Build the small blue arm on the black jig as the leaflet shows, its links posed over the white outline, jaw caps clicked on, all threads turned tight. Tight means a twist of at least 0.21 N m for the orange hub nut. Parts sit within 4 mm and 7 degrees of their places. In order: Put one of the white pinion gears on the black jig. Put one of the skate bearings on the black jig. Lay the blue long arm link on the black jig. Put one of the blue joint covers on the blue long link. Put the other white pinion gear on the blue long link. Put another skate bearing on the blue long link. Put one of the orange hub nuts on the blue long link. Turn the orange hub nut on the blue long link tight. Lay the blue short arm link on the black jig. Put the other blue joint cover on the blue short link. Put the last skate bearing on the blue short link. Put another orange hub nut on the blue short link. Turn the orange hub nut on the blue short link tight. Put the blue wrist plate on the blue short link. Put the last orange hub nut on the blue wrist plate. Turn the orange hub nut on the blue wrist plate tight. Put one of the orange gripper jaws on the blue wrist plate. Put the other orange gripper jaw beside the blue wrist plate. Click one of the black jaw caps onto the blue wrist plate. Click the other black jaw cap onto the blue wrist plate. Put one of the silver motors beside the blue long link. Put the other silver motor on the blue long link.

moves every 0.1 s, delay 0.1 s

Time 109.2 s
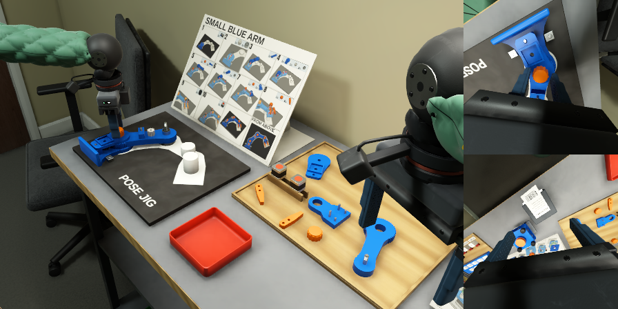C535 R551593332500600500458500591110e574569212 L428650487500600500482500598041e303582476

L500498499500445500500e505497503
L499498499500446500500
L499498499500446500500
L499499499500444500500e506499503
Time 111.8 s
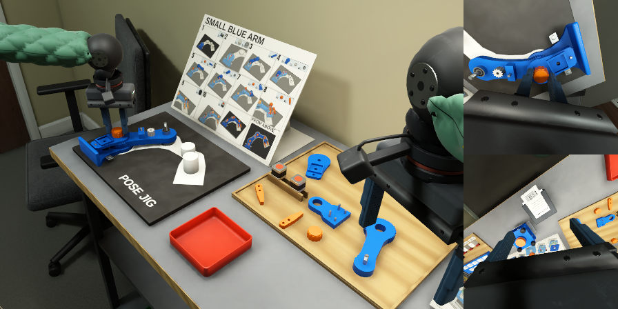C535 R551593332500600500458500591110e574568212 L428650487500600500401500512030e303582476

L500499499500554499500
L500499499500555500500
L500499499500555500500
L500499499500555499500e504498502
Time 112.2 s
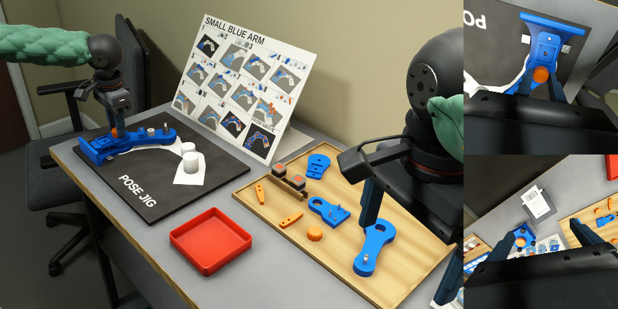C535 R551593332500600500458500591110e574568212 L428650487500600500442500582030e303582476

L500499499500555499500
L500499499500555500500
L500499499500554500500e505498503
L500499499500555499500
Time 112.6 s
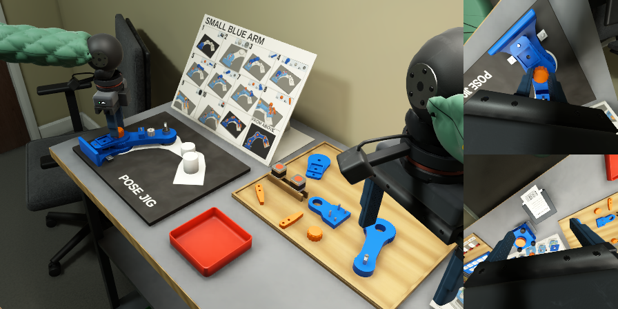C535 R551593332500600500458500591110e574568212 L428651487500600500523500597030e303582476

L500499499500555499500
L500499499500554500500
L500499499500554500500e506498503
L500499499500554500500
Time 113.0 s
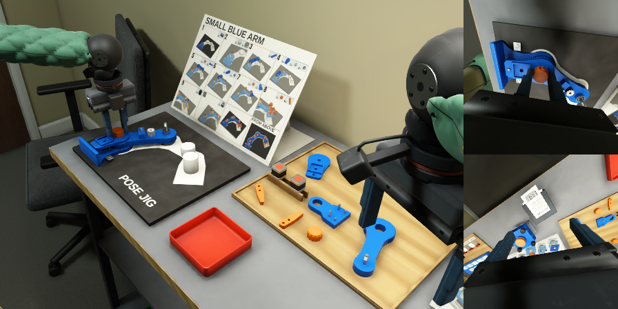C535 R551593332500600500458500591110e574568212 L428651487500600500582500557030e303582476

L500499499500555500500
L500499499500554499500e505499502
L500499499500555499500
L500499499500553499500
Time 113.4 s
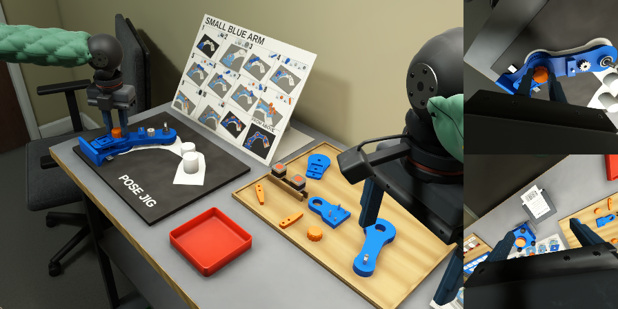C535 R551593332500600500458500591110e574568212 L428651487500600500595500467030e303582476

L500499499500548499500e504497502
L500499499500541499500
L500499499500529499500
L499499499500517499510
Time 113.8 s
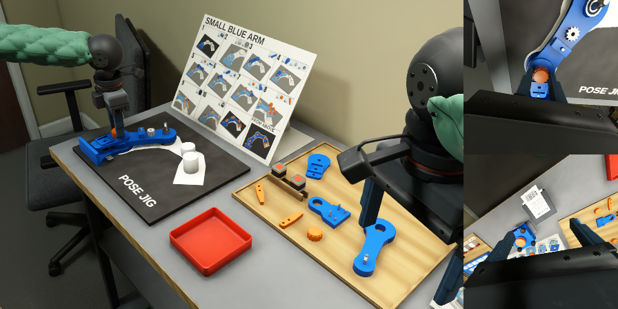C535 R551593332500600500458500591110e574568212 L428651487500600500549500413030e303581476

L499499499500508499500
hold
hold
L500498499500498500500
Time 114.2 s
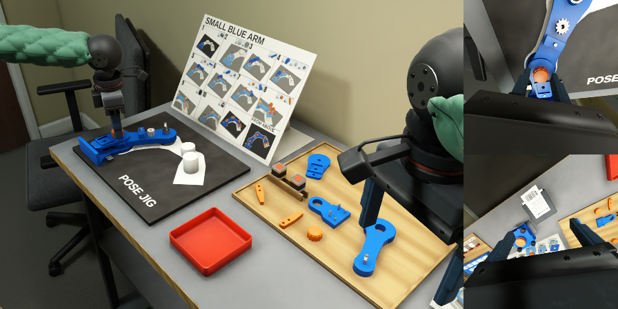C535 R551593332500600500458500591110e574568212 L428651487500600500534500406040e303582476

L500498499500488500500
L500498499500475500500
L499499499500460500500
L499499499500450500500e504497502
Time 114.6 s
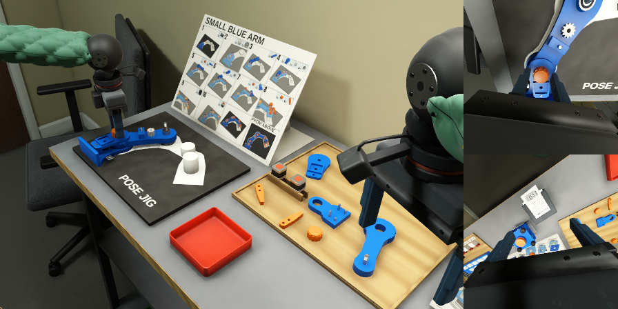C535 R551593332500600500458500591110e574568212 L428651487500600500552500414040e303582476

L500498499500446500500
L500497499500446500500
L500499499500445500500
L500499499500445500500e505497503
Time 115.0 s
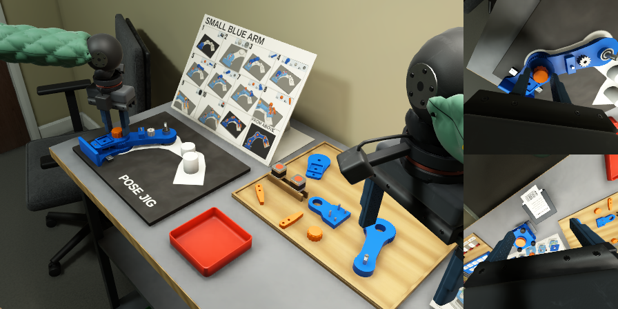C535 R551593332500600500458500591110e574569212 L428651487500600500597500477040e303582476

L500498499500446500500
L499498499500446500500
L499499499499445500500
L500499499499446500500e506497503
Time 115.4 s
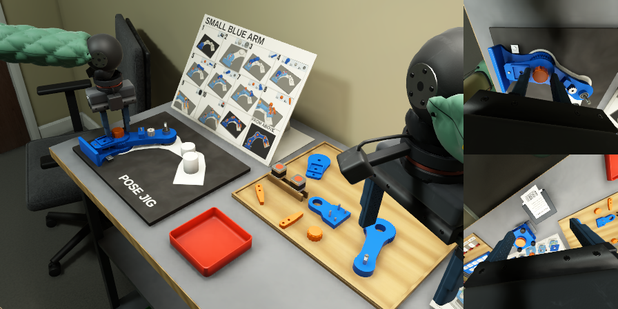C535 R551593332500600500458500591110e574568212 L428651487500600500582500557040e303582476

L500499499500446500500
L500498499500446501500
L499498498500445500500
L499498499500445500500e504496502
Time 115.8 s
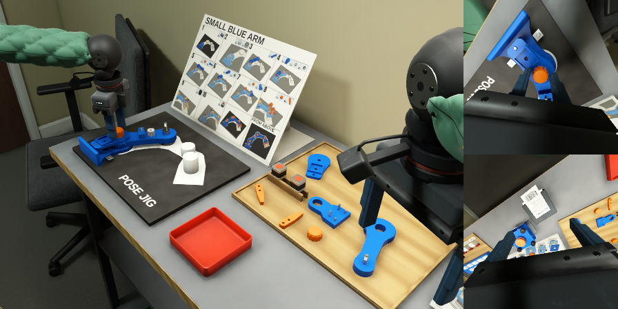C535 R551593332500600500458500591110e574568212 L428651487500600500514500599040e303582476

L499498499500445500500
L500498499500445500500
L500500499500445500500
L500499499500446500500
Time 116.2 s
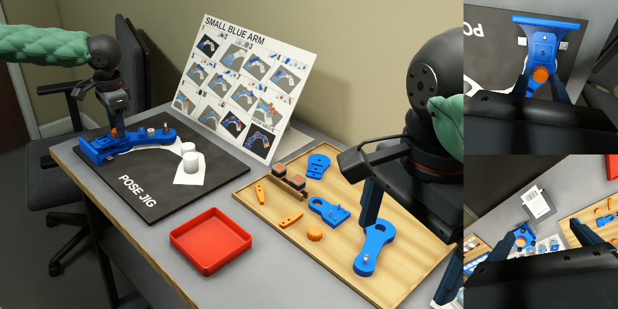C535 R551593332500600500458500591110e574568212 L428651487500600500435500576040e303582476

L499499499499446500500e504497502
L499498499500445500500
L500497499500446500500
L500499498500448500500
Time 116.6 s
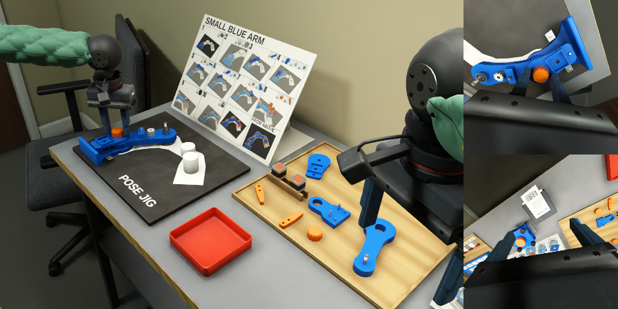C535 R551593332500600500458500591110e574569212 L428651487500600500400500502040e303582476

L500499499500452500500e505497503
L500498499500461500500
L499498499500473500500
L499499499500482500460
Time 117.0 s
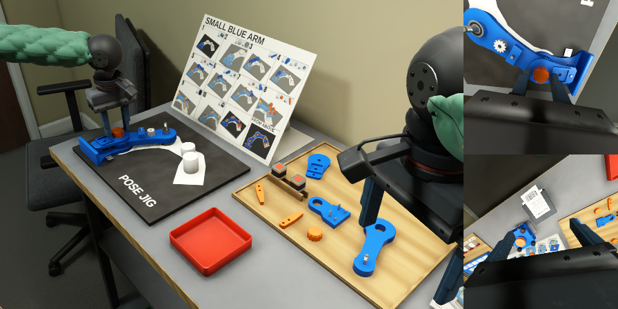C535 R551593332500600500458500591110e574568212 L428651487500600500423500436040e303581476

L500498499500490500500
L500498499500496500500
hold
hold
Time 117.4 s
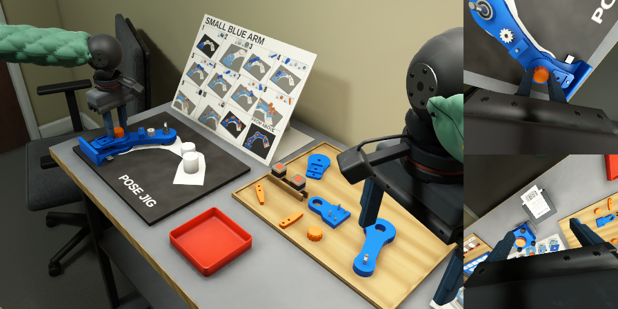C535 R551593332500600500458500591110e574568212 L428651487500600499436500423029e303582476

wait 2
L500499499500513500500
L500499499500527500500
L500499499500540500500
L500499499500550500500e505497503
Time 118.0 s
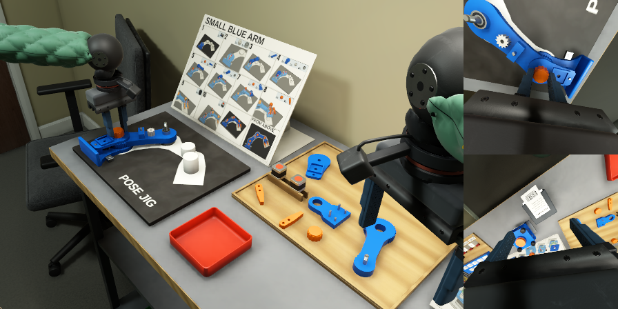C535 R551593332500600500458500591110e574568212 L428651487500600499422500437029e303582476

L500499499500554499500
L500499499500554499500
L499499499500554500500e503499502
L500499499500554499500
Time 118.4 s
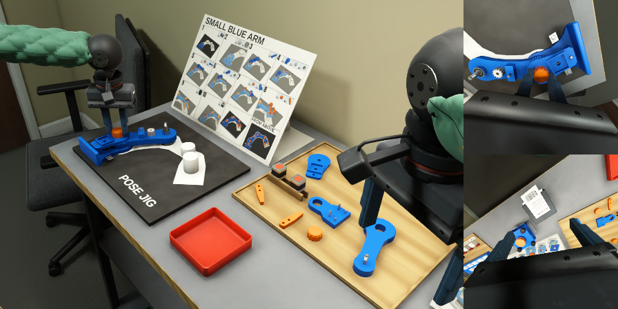C535 R551593332500600500458500591110e574568212 L428651487500600499400500502029e303582476

L500499499500555499500
L499499499500554500500e503496502
L499499499500555500500
L499499499500554500500
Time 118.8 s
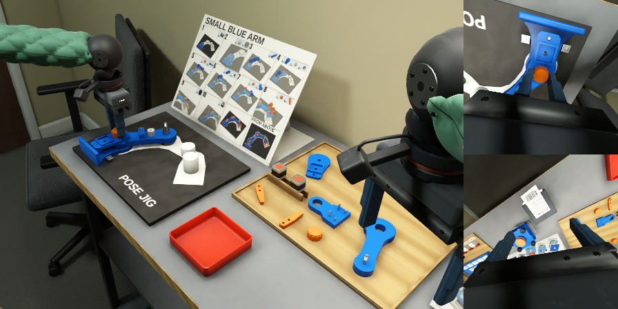C535 R551593332500600500458500591110e574569212 L428651487500600500443500582029e303582476

L499499499500556500500
L499499499500554500500e505498503
L499499499500555499500
L499499499500555499500
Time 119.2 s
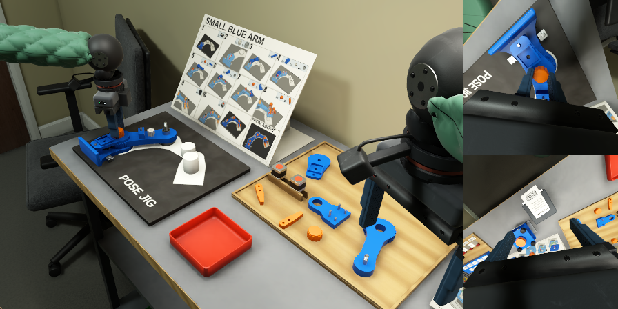C535 R551593332500600500458500591110e574568212 L428651487500600500523500597029e303582476

L499499499501554500500e506499503
L499499499501555500500
L500499499501554499500
L499499499500554499500e505499502
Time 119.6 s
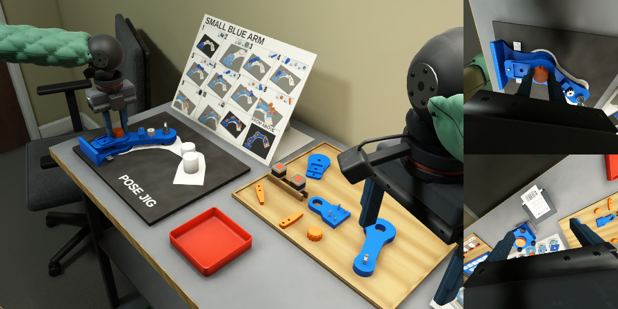C535 R551593332500600500458500591110e574568212 L428651487500600500588500548029e303582476

L499499499500556499500
L500499499500556499500
L500499499500555499500e504498502
L500499499500553499500
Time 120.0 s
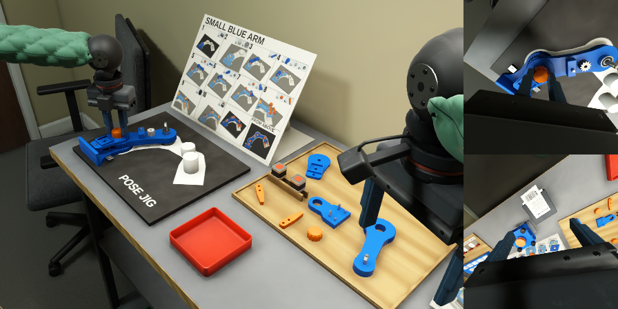C535 R551593332500600500458500591110e574568212 L428651487500600500595500467029e303582476

L500499499500548499500
L500499499500540499500
L500499499500529500500
L500499499500517500511
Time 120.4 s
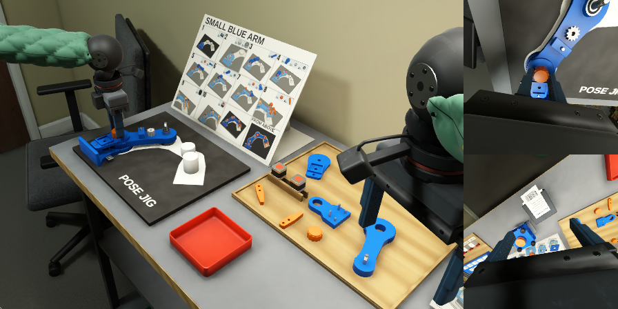C535 R551593332500600500458500591110e574568212 L428651487500600500549500413029e303582476

L500499499500508500500
L500499499500502500500
hold
L499498499500498499500
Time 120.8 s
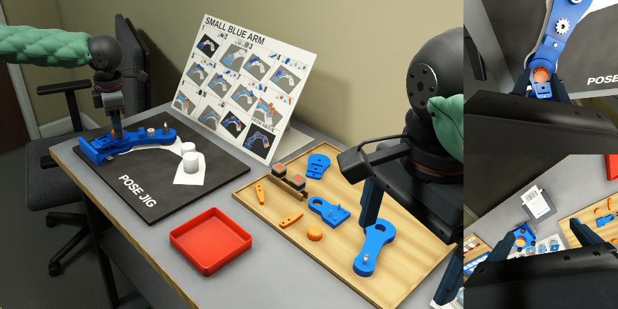C535 R551593332500600500458500591110e574568212 L428651487500600500534500406040e303582476

L499498499500487499500e505497502
L499498499500474500500
L500498499500460500500
L500499499500450500500
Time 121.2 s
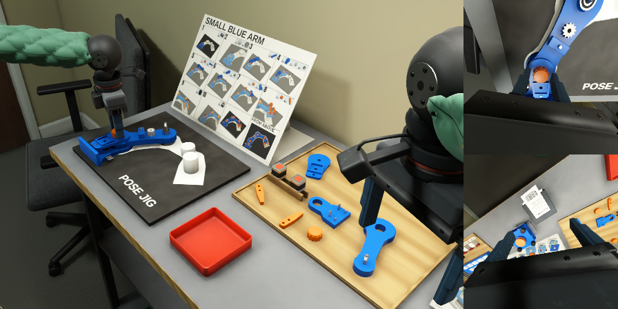C535 R551593332500600500458500591110e574568212 L428651487500600500552500415040e303582476

L500499499500447500500e507498503
L499499499500445500500
L499498499500445500500
L499498499499445500500e505497502
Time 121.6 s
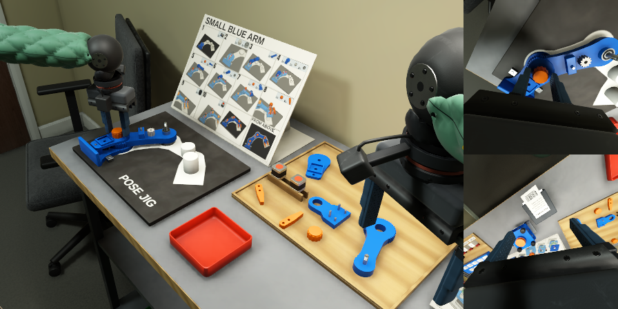C535 R551593332500600500458500591110e574568212 L428651487500600500594500467040e303582476

L500498499499445500500
L500498499500446501500
L500499499500446501500
L500499499500445500500e505497503
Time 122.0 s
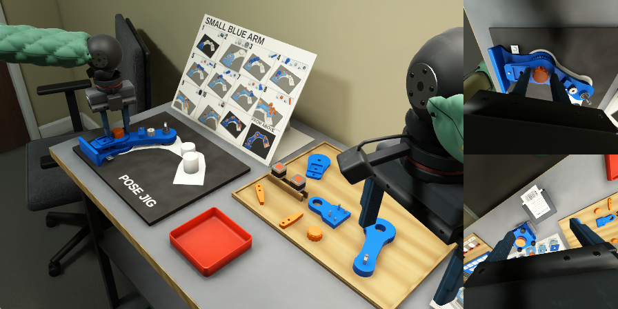C535 R551593332500600500458500591110e574569212 L428651487500600500583500556040e303582476

L499498499500446500500
L499498499500445500500
L500499499500445500500
L500499499500446500500e506498503
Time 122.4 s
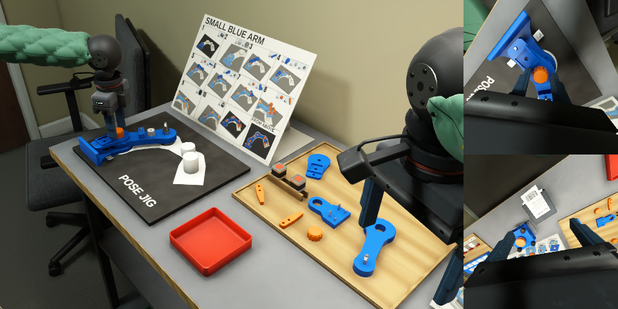C535 R551593332500600500458500591110e574568212 L428651487500600500513500599040e303582476

L500498499500446500500
L500498499500446500500
L499499498500444500500
L499498499500446500500e504498502
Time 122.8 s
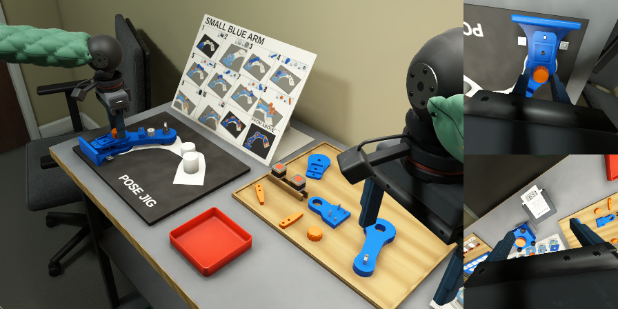C535 R551593332500600500458500591110e574568212 L428651487500600500444500583040e303582476

L499499499500446500500
L500498499500445500500
L500499499499445500500e506498503
L500498499500447500500
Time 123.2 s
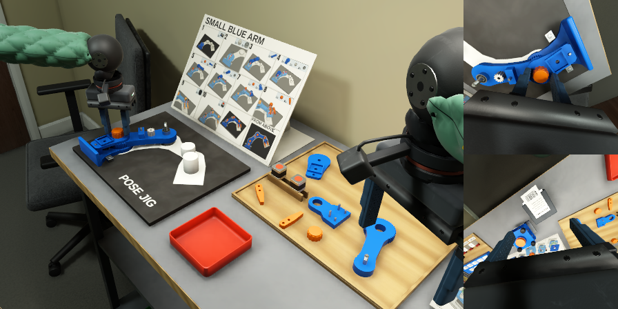C535 R551593332500600500458500591110e574568212 L428651487500600500400500503040e303582476

L500498499500453500500
L499499498500460500500
L499498499500472500500e503498502
L500498499500482500460
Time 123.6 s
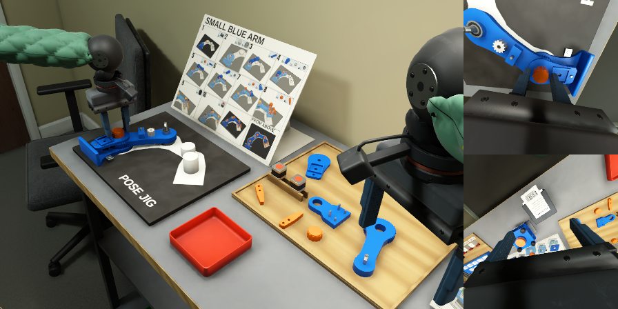C535 R551593332500600500458500591110e574568212 L428651487500600500423500437040e303582476

L500498499500491500500
L499499499500495500500
hold
hold
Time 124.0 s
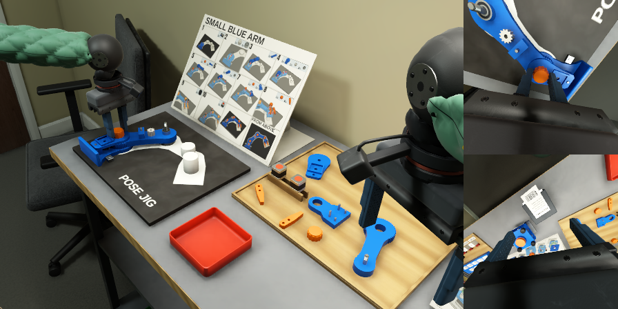C535 R551593332500600500458500591110e574568212 L428651487500600499436500423031e303582476

hold
hold
L500499499501513500500
L500499499501527500500
L500499499500539500500e505498503
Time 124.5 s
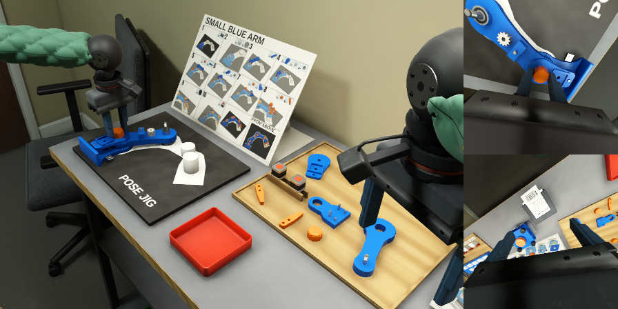C535 R551593332500600500458500591110e574568212 L428651487500600500430500429031e303582476

L499499499500548499500
L499499499500552499500
L499499499500553500500e504496502
L500499499500554499500
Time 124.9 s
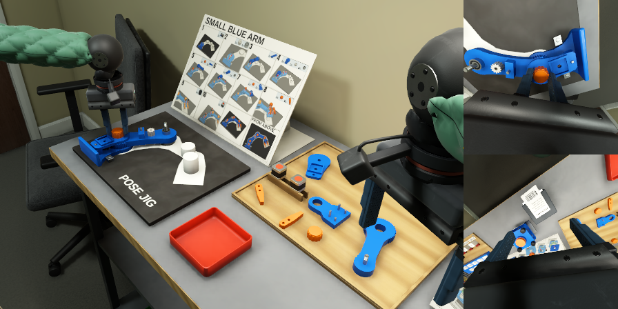C535 R551593332500600500458500591110e574568212 L428651487500600500400500499031e303582476

L500499499500553499500
L500499499500553499500
L500499499500554499500
L500499499500553499500e503496502
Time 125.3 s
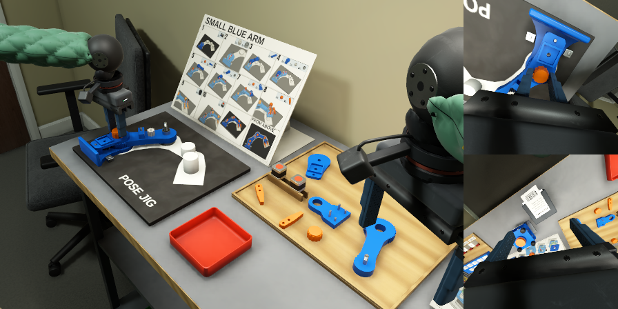C535 R551593332500600500458500591110e574569212 L428651487500600500431500572031e303582476

L500499499500553499500
L500499499500554500500
L499499499500553500500
L500499499500553500500
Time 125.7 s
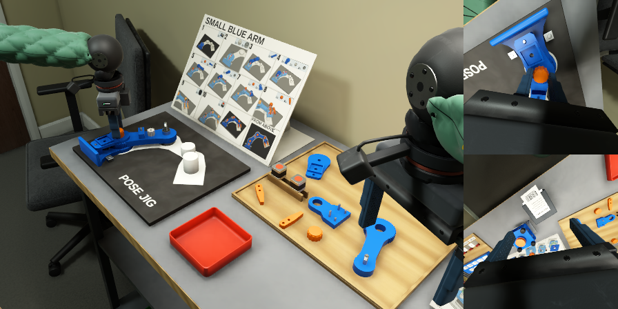C535 R551593332500600500458500591110e574568212 L428651487500600500504500600031e303582476

L500499499500553500500e506497503
L500499499500554500500
L500499499500553500500
L500499499500554500500
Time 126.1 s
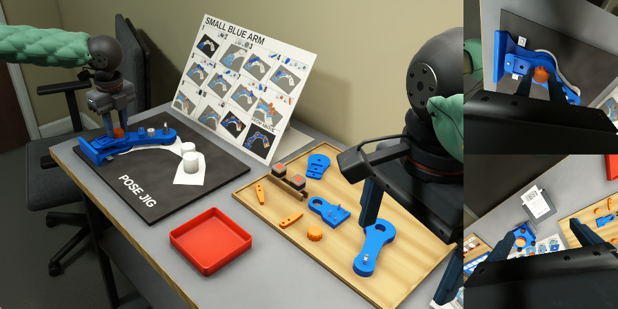C535 R551593332500600500458500591110e574568212 L428651487500600500575500566031e303582476

L500499499500552500500e505497503
L500499499500546500500
L500499499500538500500
L499499499500528500500
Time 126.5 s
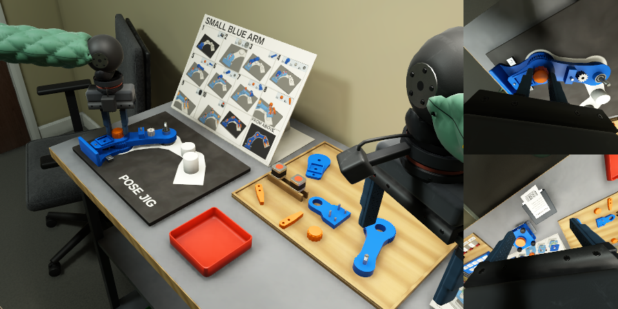C535 R551593332500600500458500591110e574568212 L428651487500600500600500499031e303582476

L499499499500518500500
L500499499500509500500
hold
hold
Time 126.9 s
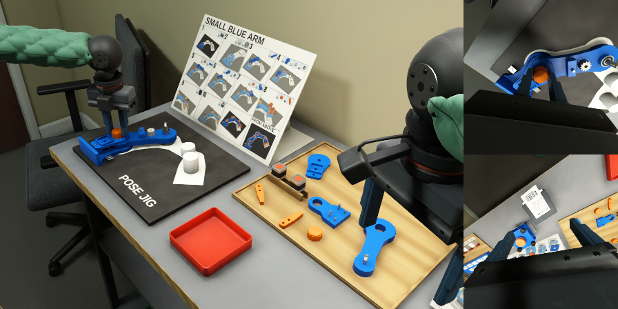C535 R551593332500600500458500591110e574568212 L428651487500600500597500476031e303582476

hold
L499499499500509500500
L499499499500517500500
L499499499500513500500
hold
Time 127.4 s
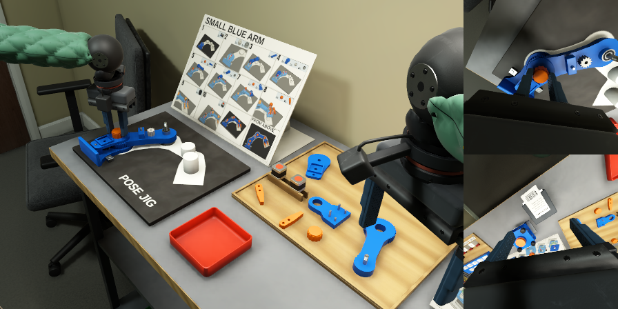C535 R551593332500600500458500591110e574568212 L428651487500600500594500465031e303582476

hold
L500499499500501500510
L500499499500501500508
hold
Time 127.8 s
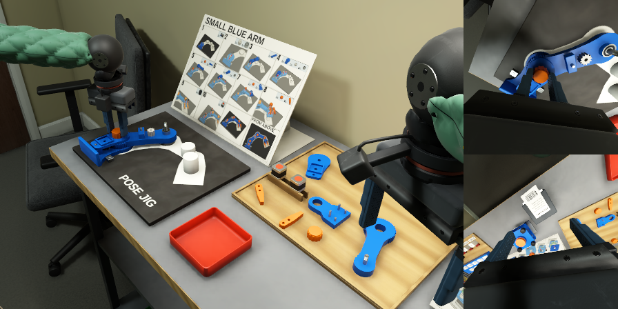C535 R551593332500600500458500591110e574568212 L428651487500600500592500462034e303582476

hold
hold
L499494499
L500489499
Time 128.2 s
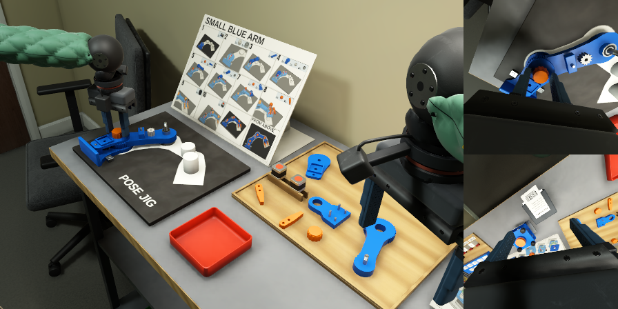C535 R551593332500600500458500591110e574568212 L428651487500600500592500461039e303582476

L502483497
L506480495500500500509e510491505
L516484489500501500500e520489510
L528490482e530487515
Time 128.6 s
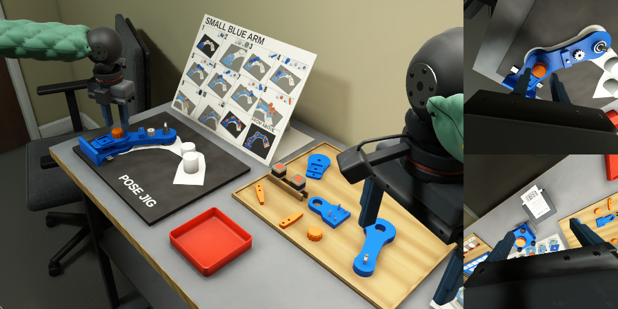C535 R551593332500600500458500591110e574568212 L429645486500600499592500461039e304581476

L539496475500501500500
L548497471500501500500
L552499468500502500500
L552499467e563485520
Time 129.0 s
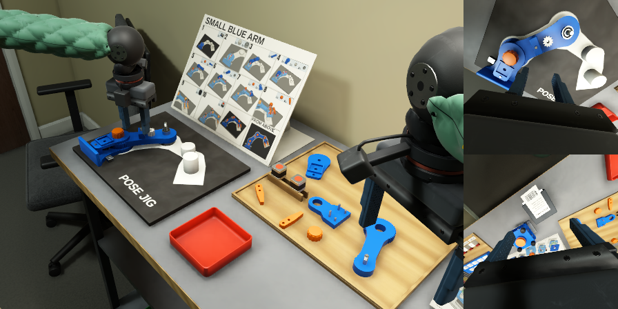C535 R551593332500600500458500591110e574569212 L446643477500600500591500459048e321575484

L552498467500501499500e566484516
L551498467500502499500e565488513
L551499467e568490509
L553498466500502499500
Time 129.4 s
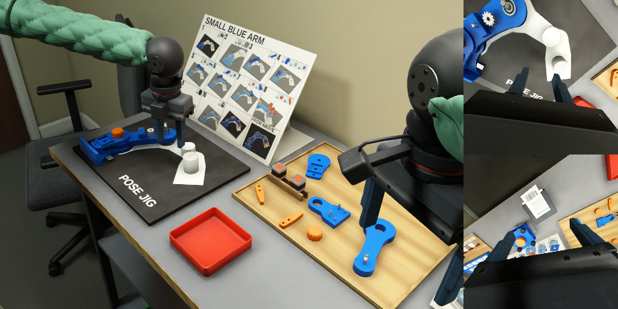C535 R551593332500600500458500591110e574568212 L466643464500600500590500457048e347569491

L553499467
L552499468500501500500e570495499
L552498468500502500500e570494495
L553498467e569497492
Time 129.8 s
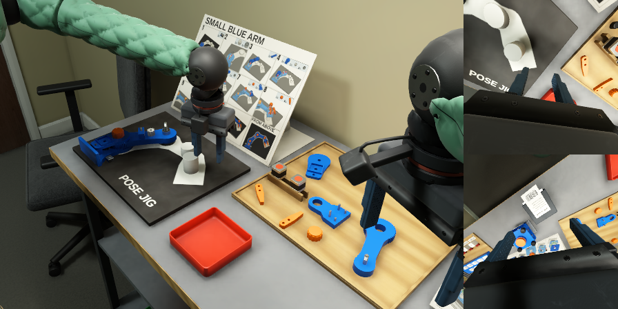C535 R552593332500600500458500591110e574568212 L493643448499600500589501455048e377565492

L551499468500501499500e565500489
L552499468500502499500e565501486
L552498468e564502483
L551498468500501499500e562504480
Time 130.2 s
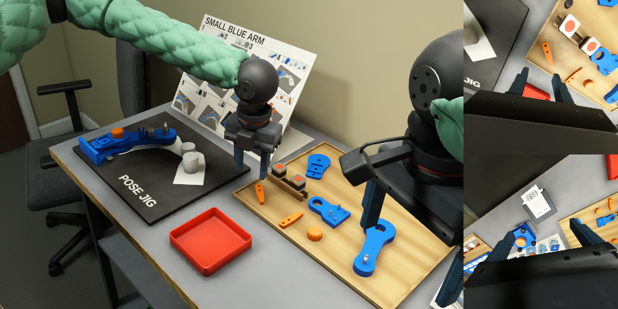C535 R552593332500600500458500591110e574568212 L517643433499600500588501453048e405563487

L552499468500502499500e561505477
L551498469e558506475
L552498468500502499500e559507471
L551498468e556508469
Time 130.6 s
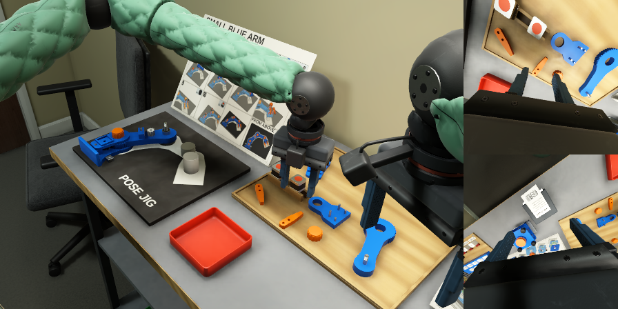C535 R552593332500600500458500591110e574568212 L540643419499600500587500451048e431563477

L550498469500501499500e554510467
L547498472500501499500e549510467
L541502475500502499500e543512469
L532506481e535512473
